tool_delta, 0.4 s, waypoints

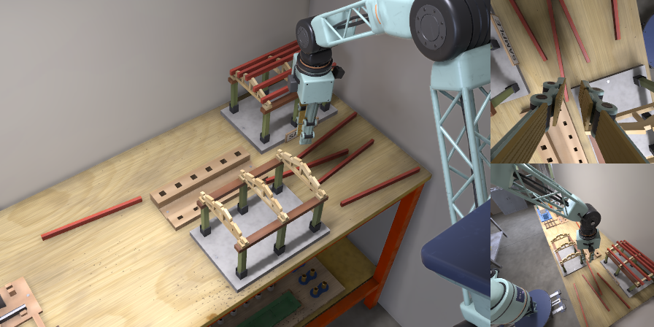R 199 1189 1170, 0 100 -1, 17 -1 -99, 25. Base. Camera 1379, 2 75 66, 100 -3 0

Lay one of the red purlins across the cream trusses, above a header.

R510465648502500465500 B500500500
